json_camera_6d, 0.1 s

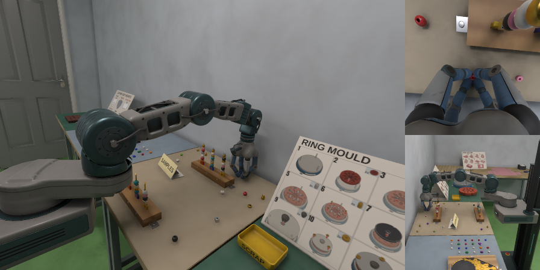R 178 173 876, -7 95 31, -2 -31 95, 11, tips 0 -15 157, 16 0 157, 0 14 158, -14 0 158. Base. Camera 442, 7 -95 -31
{"arm": {"position": [0.178, 0.173, 0.876], "rotation": [-0.998, -0.056, -0.038, -0.019, -0.308, 0.951], "gripper": 0.011, "thumb": [0.000, -0.015, 0.157], "index": [0.016, 0.000, 0.157], "middle": [0.000, 0.014, 0.158], "ring": [-0.014, 0.000, 0.158]}, "base": [0.000, 0.000, 0.000]}

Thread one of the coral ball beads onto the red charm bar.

{"arm": {"position": [0.178, 0.172, 0.875], "rotation": [-0.998, -0.056, -0.038, -0.019, -0.308, 0.951], "gripper": 0.000, "thumb": [0.000, -0.012, 0.155], "index": [0.009, 0.000, 0.154], "middle": [0.000, 0.008, 0.155], "ring": [-0.007, 0.000, 0.154]}, "base": [0.000, 0.000, 0.000]}
